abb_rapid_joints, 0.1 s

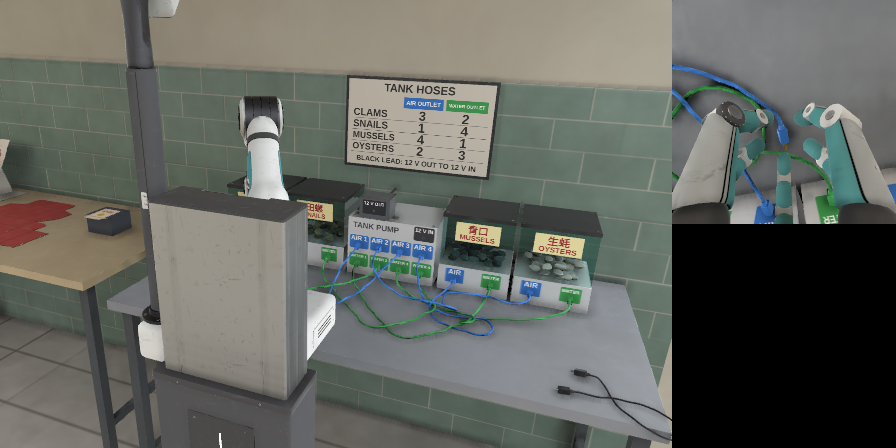R joints -32 37 97 0 45 12, 536 297 55, 0 0 -100, 94 34 0, 49, tips 0 -33 146, 31 -10 147, 19 27 147, -19 26 147, -31 -10 147. Torso joints 619. Base. Camera -838 -469 751, 88 32 -34, 35 -94 2
MoveAbsJ [-31.8,37.2,97.4,0.1,45.5,11.9], vmax, fine, tool0;
g_MoveTo 49.5;
Set_thumb [0.0,-33.0,146.3];
Set_index [30.9,-9.9,146.7];
Set_middle [19.1,26.5,146.5];
Set_ring [-19.1,26.3,146.5];
Set_little [-30.8,-10.0,146.6];
Set_torso [619.4];
Set_base [0.0,0.0,0.0];

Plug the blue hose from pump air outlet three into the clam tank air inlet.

MoveAbsJ [-31.6,39.1,96.5,-0.1,44.6,-6.2], vmax, fine, tool0;
g_MoveTo 43.2;
Set_thumb [0.0,-29.9,146.3];
Set_index [27.2,-9.3,146.7];
Set_middle [17.5,24.3,146.5];
Set_ring [-17.4,24.0,146.5];
Set_little [-27.9,-9.4,146.6];
Set_base [-0.1,0.0,0.0];
